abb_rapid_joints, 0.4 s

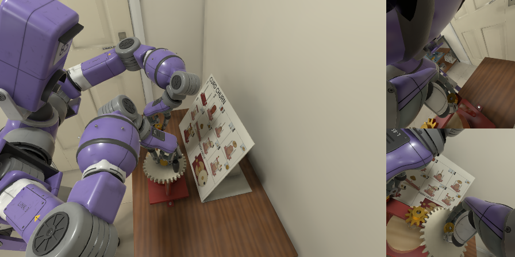R joints 150 49 -93 133 81 -91 90, 438 -122 201, -6 1 -100, 99 -12 -6, 20, tips 14 28 124, 24 63 125, 6 64 125, -11 43 56. L joints 142 15 -99 81 135 -115 -131, 436 48 190, 0 0 -100, 93 -36 0, 20, tips 16 -30 124, 24 -65 125, 6 -64 125, -10 -43 56. Torso joints 321. Base. Camera 431 -579 740, 15 72 -68, 98 -21 0
T_ROB_R: MoveAbsJ [149.8,49.0,-92.7,133.3,80.8,-91.0,90.1], vmax, fine, tool0;
T_ROB_R: g_MoveTo 19.7;
T_ROB_R: Set_thumb [14.4,28.5,124.1];
T_ROB_R: Set_index [23.8,62.7,125.3];
T_ROB_R: Set_middle [5.9,63.6,124.9];
T_ROB_R: Set_ring [-10.5,43.4,55.9];
T_ROB_L: MoveAbsJ [141.8,14.9,-98.6,80.7,135.4,-115.2,-130.6], vmax, fine, tool0;
T_ROB_L: g_MoveTo 19.5;
T_ROB_L: Set_thumb [15.5,-29.8,123.9];
T_ROB_L: Set_index [24.0,-64.7,124.7];
T_ROB_L: Set_middle [6.4,-63.9,124.6];
T_ROB_L: Set_ring [-10.0,-42.9,55.7];
Set_torso [321.2];
Set_base [0.0,0.0,0.0];

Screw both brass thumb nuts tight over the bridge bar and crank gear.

T_ROB_R: MoveAbsJ [146.5,56.5,-88.5,131.1,86.4,-78.2,56.1], vmax, fine, tool0;
T_ROB_R: g_MoveTo 25.6;
T_ROB_R: Set_thumb [13.6,25.1,124.4];
T_ROB_R: Set_index [24.2,66.1,125.5];
T_ROB_R: Set_middle [6.5,67.5,125.3];
T_ROB_R: Set_ring [-10.5,43.5,56.0];
T_ROB_L: MoveAbsJ [144.1,21.1,-101.1,82.1,143.8,-103.7,-110.0], vmax, fine, tool0;
T_ROB_L: g_MoveTo 25.5;
T_ROB_L: Set_thumb [15.7,-26.4,124.2];
T_ROB_L: Set_index [24.4,-68.1,125.0];
T_ROB_L: Set_middle [6.4,-67.4,124.9];
T_ROB_L: Set_ring [-9.9,-43.0,55.6];
Set_base [-0.1,0.1,0.0];
